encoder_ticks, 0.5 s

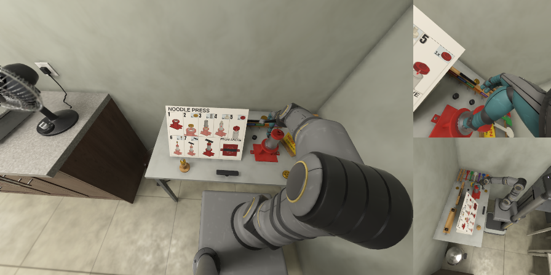R joints 34 -7 15 128 15 21 -17, 445 -106 248, 5 0 -100, 97 -25 5, 68, tips 13 -1 105, 18 79 105, 4 79 105. Torso joints 574. Base. Head 3 54. Camera 12 162 736, 59 3 -81, 5 -100 0
2436,1964,2213,3500,2222,2283,1854,68,13,-1,105,18,79,105,4,79,105,574,0,0,2048,2081,2663

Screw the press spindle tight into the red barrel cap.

2134,1906,2109,3611,2593,2282,1320,68,13,-2,105,18,80,105,4,80,105,574,0,0,2048,2080,2662
